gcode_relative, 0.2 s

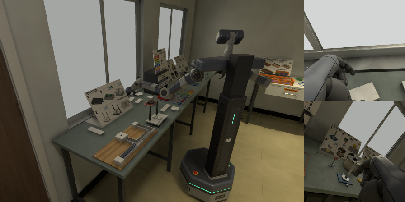R 549 -335 978, 45 29 -84, 79 31 53, 38, tips 15 10 124, 15 83 125, 6 44 74, -10 40 66, -22 39 59. L 564 671 826, 44 -20 -88, -43 -90 0, 39, tips 15 -10 125, 15 -84 125, 6 -44 74, -10 -40 66, -21 -39 60. Base. Camera -1128 927 1530, 87 -25 -41, -27 -96 3

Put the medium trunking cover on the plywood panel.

T1 G91 G1 X0.0 Y0.0 Z0.0 A0.0 B0.0 C0.0 S38.0
T2 G91 G1 X-0.2 Y-2.1 Z-14.1
